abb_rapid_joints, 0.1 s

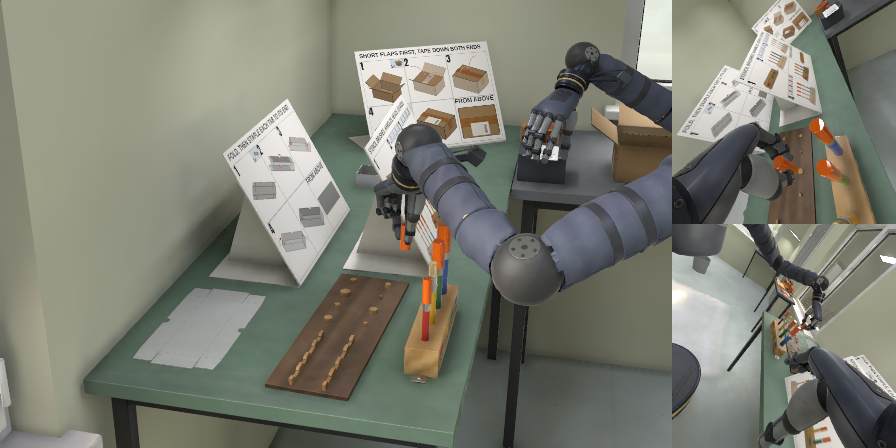R joints -4 59 22 121 108 -86 -46, 370 -301 1023, 6 20 -98, 28 94 21, 96, tips 15 -12 123, 21 106 124, 4 106 125, -13 107 122, -28 104 102. L joints 62 38 -57 97 76 -70 -11, 564 103 982, 1 0 -100, -50 86 0, 9, tips 15 -37 123, 24 -60 124, 5 -60 124, -10 -43 56, -22 -42 51. Torso joints 711. Base. Camera 175 1544 1618, 31 -87 -38, -94 -34 0
T_ROB_R: MoveAbsJ [-3.7,59.1,21.9,121.3,107.6,-86.5,-45.7], vmax, fine, tool0;
T_ROB_R: g_MoveTo 96.0;
T_ROB_R: Set_thumb [14.9,-12.0,123.1];
T_ROB_R: Set_index [21.1,105.7,124.2];
T_ROB_R: Set_middle [4.0,106.3,125.3];
T_ROB_R: Set_ring [-12.5,106.7,121.6];
T_ROB_R: Set_little [-28.2,104.4,102.2];
T_ROB_L: MoveAbsJ [62.1,38.2,-56.8,97.0,75.7,-69.8,-10.7], vmax, fine, tool0;
T_ROB_L: g_MoveTo 8.6;
T_ROB_L: Set_thumb [14.8,-36.7,123.0];
T_ROB_L: Set_index [23.7,-60.4,124.4];
T_ROB_L: Set_middle [4.7,-60.2,124.3];
T_ROB_L: Set_ring [-10.3,-42.8,55.5];
T_ROB_L: Set_little [-22.0,-41.7,50.9];
Set_torso [711.1];
Set_base [0.0,0.0,0.0];

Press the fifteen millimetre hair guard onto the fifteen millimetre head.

T_ROB_L: MoveAbsJ [61.0,46.8,-53.2,106.5,80.5,-72.5,-8.9], vmax, fine, tool0;
T_ROB_L: g_MoveTo 0.0;
T_ROB_L: Set_thumb [16.9,-62.7,111.0];
T_ROB_L: Set_index [21.0,-45.5,118.5];
T_ROB_L: Set_middle [5.0,-46.6,117.5];
T_ROB_L: Set_ring [-10.5,-43.1,55.2];
T_ROB_L: Set_little [-21.5,-41.7,50.9];
